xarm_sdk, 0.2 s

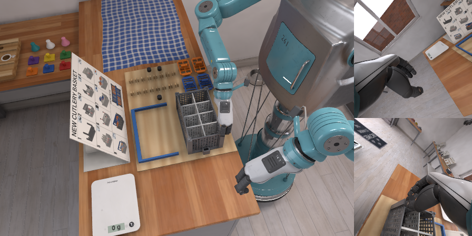R 397 100 147, 0 0 -100, 39 92 0, 14, tips 15 31 125, 22 59 125, 4 61 125. L 480 390 393, 0 0 -100, -100 1 0, 40, tips 15 -19 124, 21 -74 125, 4 -74 125. Base. Camera 706 564 1027, -15 -54 -83, -94 34 -5
right.set_servo_cartesian([397.4, 100.4, 147.5, -179.9, 0.1, 157.3])
right.set_gripper_position(124)
right.move_thumb(15.2, 31.1, 124.6)
right.move_index(21.6, 59.0, 125.3)
right.move_middle(4.1, 61.1, 124.8)
left.set_servo_cartesian([479.7, 390.3, 393.0, -179.9, -0.1, -90.6])
left.set_gripper_position(354)
left.move_thumb(14.8, -19.1, 124.2)
left.move_index(21.0, -73.9, 125.2)
left.move_middle(4.2, -74.3, 125.4)
base.move(0.0, 0.0, 0.0)

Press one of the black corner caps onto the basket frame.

right.set_servo_cartesian([397.4, 100.5, 146.5, -180.0, 0.1, 157.3])
right.set_gripper_position(2)
right.move_thumb(16.3, 43.7, 121.3)
right.move_index(20.1, 50.3, 122.8)
right.move_middle(4.4, 57.3, 123.4)
left.set_servo_cartesian([479.6, 390.4, 393.0, -179.9, -0.2, -90.5])
left.set_gripper_position(353)
left.move_thumb(14.6, -18.8, 124.0)
left.move_index(21.0, -74.1, 125.2)
left.move_middle(4.3, -74.5, 124.9)
